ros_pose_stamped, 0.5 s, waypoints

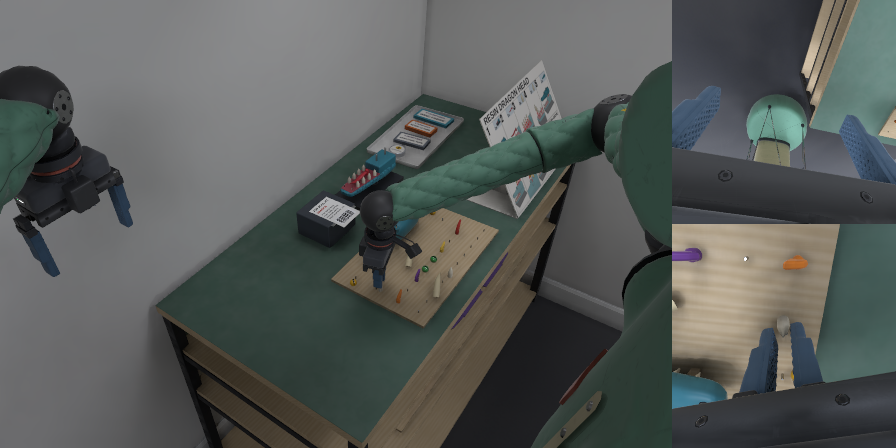R 641 -419 44, 0 0 -100, -28 96 0, 14. L 783 115 499, 0 0 -100, 0 -100 0, 110. Base. Camera 153 374 1007, 46 -61 -65, -81 -58 -4
right_pose: {position: {x: 0.6409, y: -0.4191, z: 0.0438}, orientation: {x: 0.139, y: -0.990, z: 0.000, w: 0.000}}
right_gripper: {position: 0.0138}
left_pose: {position: {x: 0.7828, y: 0.1155, z: 0.4988}, orientation: {x: -1.000, y: 0.000, z: 0.001, w: 0.001}}
left_gripper: {position: 0.1100}
base: {forward: 0.0000, left: 0.0000, turn_left: 0.000}

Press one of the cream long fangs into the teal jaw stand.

right_pose: {position: {x: 0.6411, y: -0.4191, z: 0.0249}, orientation: {x: 0.139, y: -0.990, z: 0.000, w: -0.001}}
right_gripper: {position: 0.0208}
left_pose: {position: {x: 0.7831, y: 0.1151, z: 0.4986}, orientation: {x: -1.000, y: 0.000, z: 0.001, w: 0.001}}
